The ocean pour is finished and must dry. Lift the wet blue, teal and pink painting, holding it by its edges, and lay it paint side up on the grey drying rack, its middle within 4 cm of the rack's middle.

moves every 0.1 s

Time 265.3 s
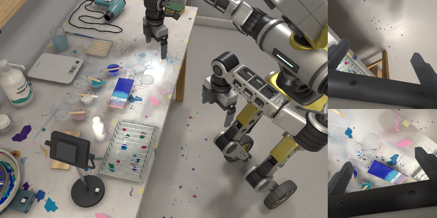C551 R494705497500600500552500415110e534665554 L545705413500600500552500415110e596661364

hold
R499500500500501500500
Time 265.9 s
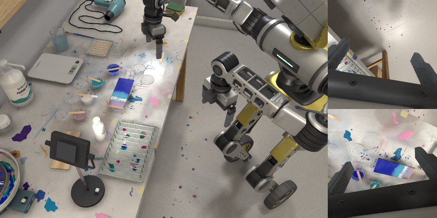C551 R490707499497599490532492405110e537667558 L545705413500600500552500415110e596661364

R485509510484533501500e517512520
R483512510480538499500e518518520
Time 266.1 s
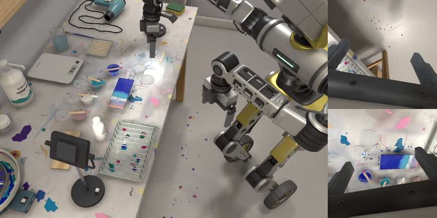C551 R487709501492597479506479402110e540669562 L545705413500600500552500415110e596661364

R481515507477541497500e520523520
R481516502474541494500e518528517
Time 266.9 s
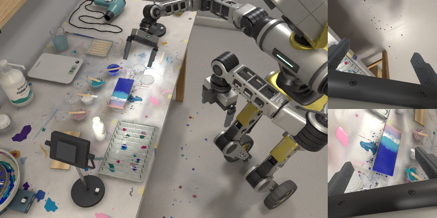C551 R473722493470565430419444483110e550695569 L545705413500600500552500415110e596661364

R494505482483514490500e501520495
R496503488489508493500e500514496
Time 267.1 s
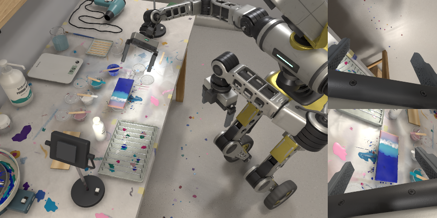C551 R472723490467559426414449497110e551699568 L545705413500600500552500415110e596661364

R498501494495504497500
hold
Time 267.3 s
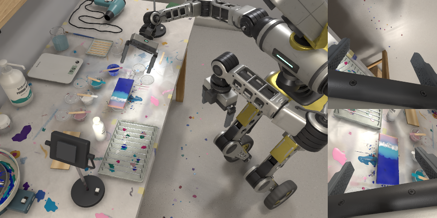C551 R471723489467557425413450500110e550701568 L545705413500600500552500415110e596661364

hold
R500500500
hold
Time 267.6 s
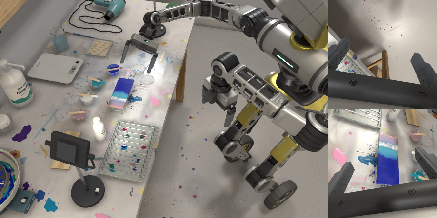C551 R471723489467557425413450500110e550701568 L545705413500600500552500415110e596661364

R498501498501500498500
R493504495502503494500e488491494
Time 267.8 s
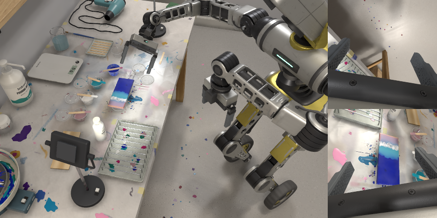C551 R471723488467558426413451500110e550700568 L545705413500600500552500415110e596661364

R489505493504505491500e483498488
R486508491506506489500e479514478
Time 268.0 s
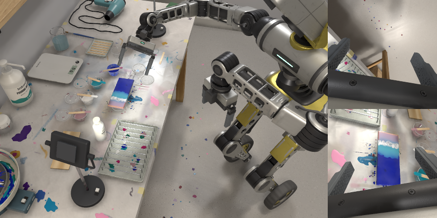C551 R468725486469564429409459502110e546699565 L545705413500600500552500415110e596661364

R482512487507507487500e474524467
R479513484507507486500e471524458
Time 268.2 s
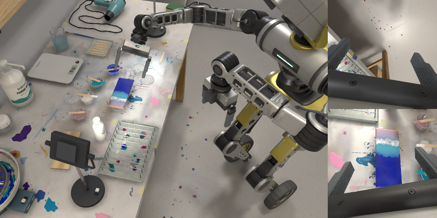C551 R464728483473571435405468505110e541704558 L545705413500600500552500415110e596661364

R479516483507508484500e471518454
R479525483509510481500e470509450
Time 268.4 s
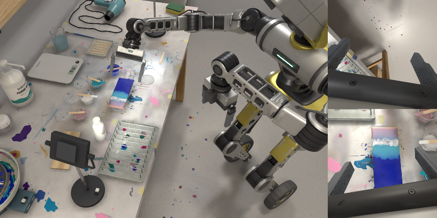C551 R460731481477575438403477509110e534709548 L545705413500600500552500415110e596661364

R481531484511511479500e472502448
R489527490509508484500e482499463
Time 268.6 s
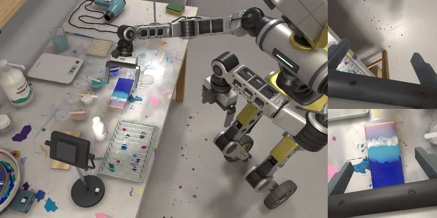C551 R456739476487585448401495516110e528709537 L545705413500600500552500415110e596661364

R496519496505505491500
R499510500502503496500
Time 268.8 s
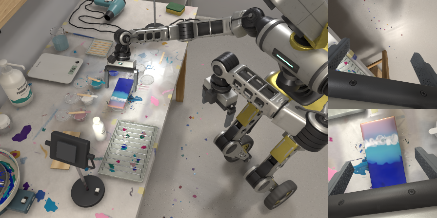C551 R455742476490587451402500519110e525709532 L545705413500600500552500415110e596661364

hold
hold
hold
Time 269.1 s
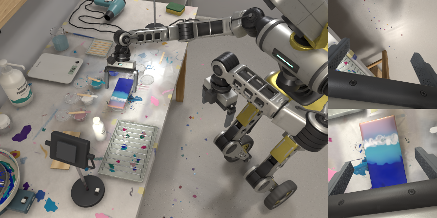C551 R455743476491587451402500520110e525709531 L545705413500600500552500415110e596661364

hold
R500501500500500500484
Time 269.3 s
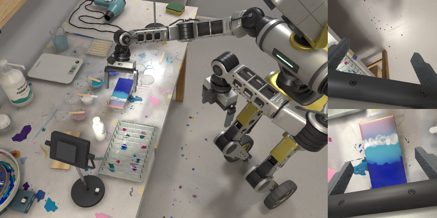C551 R455743476490587451402500520110e525709532 L545705413500600500552500415110e596661364

R500503500
R500507500
